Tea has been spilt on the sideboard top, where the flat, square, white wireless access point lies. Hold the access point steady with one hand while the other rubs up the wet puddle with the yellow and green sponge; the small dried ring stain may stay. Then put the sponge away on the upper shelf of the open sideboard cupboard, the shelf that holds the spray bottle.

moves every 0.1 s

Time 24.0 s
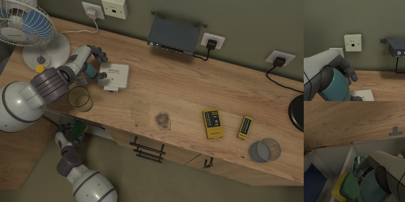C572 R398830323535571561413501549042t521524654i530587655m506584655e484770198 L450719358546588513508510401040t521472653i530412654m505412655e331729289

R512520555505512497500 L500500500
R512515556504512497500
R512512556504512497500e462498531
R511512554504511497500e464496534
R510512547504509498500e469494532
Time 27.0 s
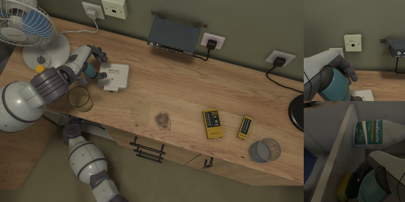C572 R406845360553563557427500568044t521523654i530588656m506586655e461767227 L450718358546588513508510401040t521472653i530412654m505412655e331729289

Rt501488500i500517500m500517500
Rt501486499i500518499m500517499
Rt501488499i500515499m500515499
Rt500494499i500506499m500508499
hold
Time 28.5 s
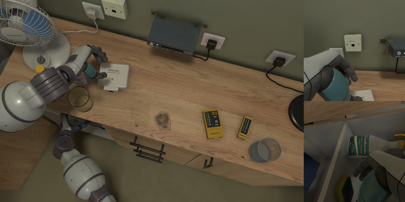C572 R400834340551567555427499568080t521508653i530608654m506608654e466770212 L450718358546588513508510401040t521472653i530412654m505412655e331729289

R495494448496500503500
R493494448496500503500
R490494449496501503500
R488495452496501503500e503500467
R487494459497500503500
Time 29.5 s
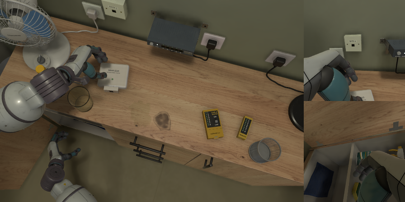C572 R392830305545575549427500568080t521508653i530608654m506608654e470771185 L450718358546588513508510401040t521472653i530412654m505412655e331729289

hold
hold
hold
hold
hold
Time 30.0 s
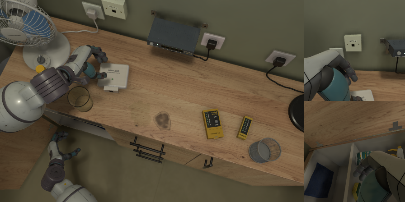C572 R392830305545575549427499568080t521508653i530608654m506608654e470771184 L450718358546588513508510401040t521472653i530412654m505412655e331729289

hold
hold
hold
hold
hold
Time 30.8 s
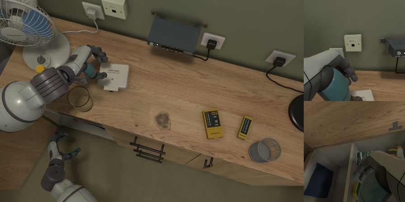C572 R392830305545575549427499568080t521508653i530608654m506608654e470771184 L450718358546588513508510401040t521472653i530412654m505412655e331729289

done
